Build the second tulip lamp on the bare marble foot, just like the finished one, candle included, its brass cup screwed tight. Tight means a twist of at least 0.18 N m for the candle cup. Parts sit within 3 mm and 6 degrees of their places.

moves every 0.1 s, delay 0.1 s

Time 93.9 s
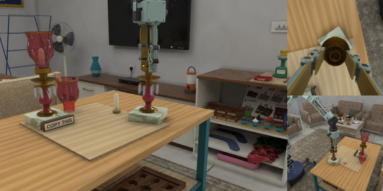C515 R504537516500600500538500408058e585377474

R500500500500539500500
R500500500500539500500
R501500500500539500500
R501500500500538500500
R501500500500538500500
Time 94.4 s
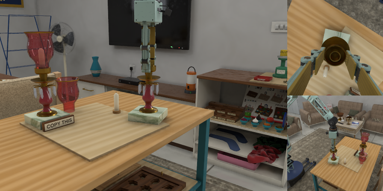C515 R504537516500600500464500407058e585377474

R501500499500539500500
R501500499500539500500
R501500499500539500500
R501500499500538500500
R500500499500537500500
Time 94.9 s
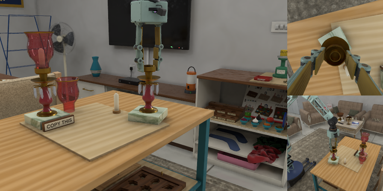C515 R505537516500600500407500464058e585376474

R500500499500528500500
R501500499500517500500
R501500500500513500500
R500500499500513500500
R500500499500513500500
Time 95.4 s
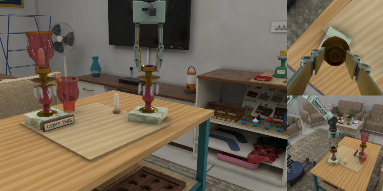C515 R505537516500600500400500506058e585376474

R500500499500513500500
R500500499500513500500
R500500499500517500500
R500500499500527500500
R500500499500535500500
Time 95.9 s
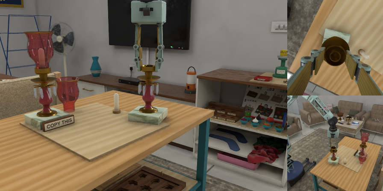C515 R505537516500600500407500537058e585376474

R500500499500538500500
R500500499500539500500
R500500499500539500500
R500500499500538500500
R500500499500538500500
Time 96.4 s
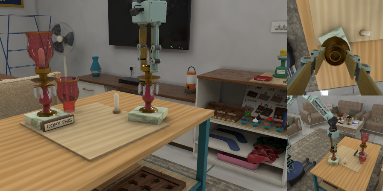C515 R505537516500600500457500590058e584377474

R500500500500539500500
R500500500500539500500
R500500500500537500500
R500500499500523500500
R500500500500508500500
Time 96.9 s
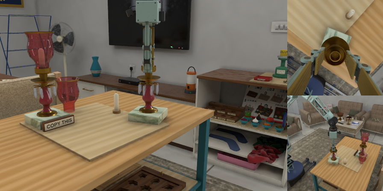C515 R505537516500600500527500596058e584377474

hold
hold
R500500500500500500510
hold
hold
hold
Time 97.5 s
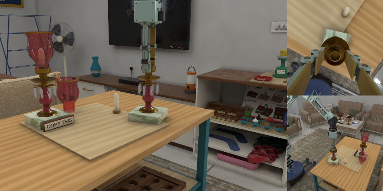C515 R505537516500600500529500596061e584377474

hold
hold
R499500500500492500500
R499500500500476500500
R500500499500464500500
R501500499500460500500
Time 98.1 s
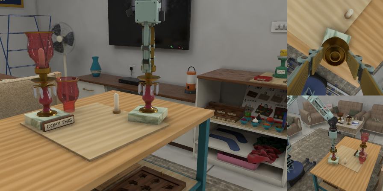C515 R504537516501600500505500600068e584377474

R500500500500461500500
R500500501500461500500
R500500500500461500500
R500500500500460501500
R500500500500460500500
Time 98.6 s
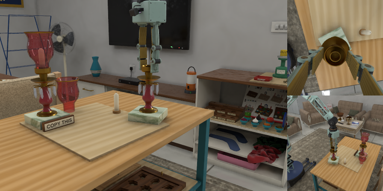C515 R505537516500600500440500580068e584377473

R500500500500461500500
R499500500500461500500
R500500500500460500500
R500500500500461500500
R500500500500461500500
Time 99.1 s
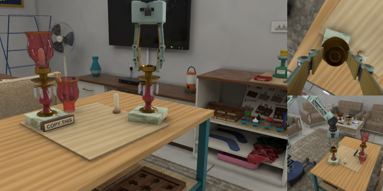C515 R505537516500600500400500507068e585376473

R500500500500460500500
R500500500500461500500
R500500500500461500500
R500500500500461500500
R500500500500461500500
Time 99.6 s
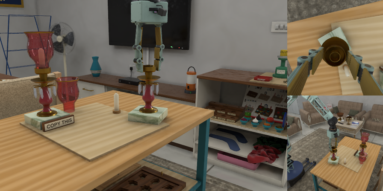C515 R505537516500600500423500436068e585376474

R500500500500461500500
R500500500500461500500
R500500500500461500500
R500500500500460500500
R500500500500460500500
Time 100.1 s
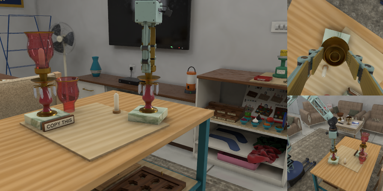C515 R505537516500600500482499402068e585376474

R500500500500461500500
R500500500500469500500
R500500500500484500500
hold
hold
